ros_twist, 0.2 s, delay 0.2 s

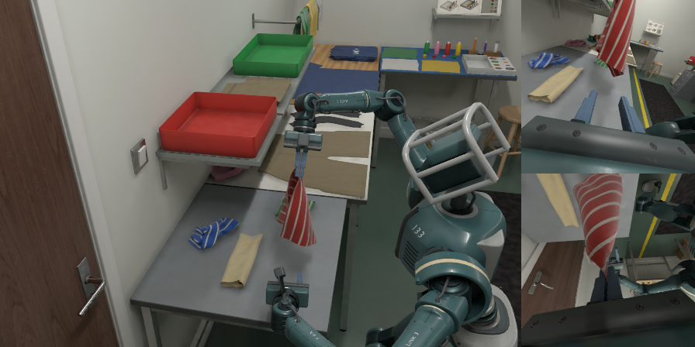R 462 -81 373, 0 55 -84, -99 -14 -10, 2. L 449 116 145, 10 -96 -25, -99 -10 0, 40. Base. Camera 261 1128 1095, 22 -83 -51, -97 -24 -3

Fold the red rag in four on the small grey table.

right_twist: {linear: {x: -0.005, y: 0.001, z: -0.004}, angular: {x: -0.10, y: 0.01, z: 0.21}}
right_gripper: {position: 0.000}
left_twist: {linear: {x: 0.009, y: -0.007, z: 0.000}, angular: {x: -0.04, y: -0.02, z: -0.12}}
left_gripper: {position: 0.040}
cmd_vel: {linear: {x: 0.000, y: 0.000}, angular: {z: 0.00}}
